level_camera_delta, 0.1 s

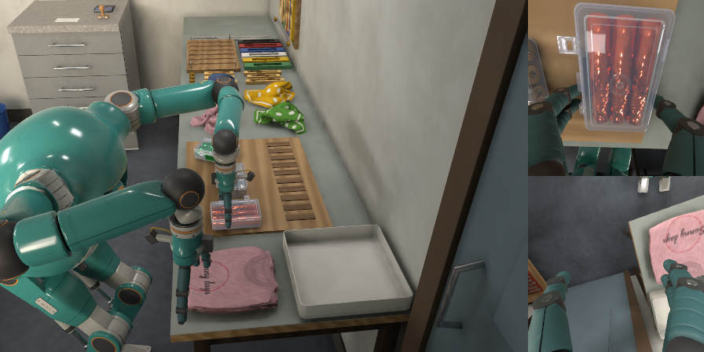R -127 712 679, 0 100 0, 14 0 99, 126, tips 0 -75 146, 12 74 147, -12 74 147. L -94 890 1157, 0 100 -1, 13 -1 -99, 97, tips 0 59 145, 12 -54 147, -12 -58 147. Base. Camera 933, 1 55 83, 100 -2 0

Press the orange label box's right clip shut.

R500500500 L500489500500500500508t500502500i500492500m500498500 B500500500
